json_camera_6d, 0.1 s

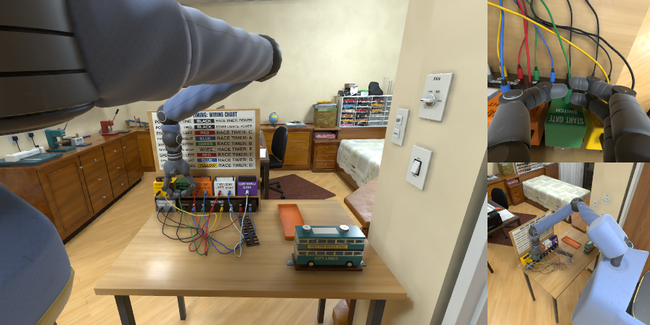R -280 146 1008, 3 92 38, -100 3 0, 2, tips 0 -14 159, 15 9 160, -15 13 161. Base. Camera 556, -2 -95 -31
{"arm": {"position": [-0.280, 0.146, 1.008], "rotation": [0.016, 0.382, -0.924, -0.999, 0.032, -0.004], "gripper": 0.002, "thumb": [0.000, -0.014, 0.159], "index": [0.015, 0.009, 0.160], "middle": [-0.015, 0.013, 0.161]}, "base": [0.000, 0.000, 0.000]}

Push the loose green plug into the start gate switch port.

{"arm": {"position": [-0.280, 0.142, 1.015], "rotation": [0.016, 0.384, -0.923, -0.999, 0.032, -0.004], "gripper": 0.000, "thumb": [0.000, 0.002, 0.149], "index": [0.015, -0.003, 0.153], "middle": [-0.015, -0.002, 0.153]}, "base": [0.000, 0.000, 0.000]}
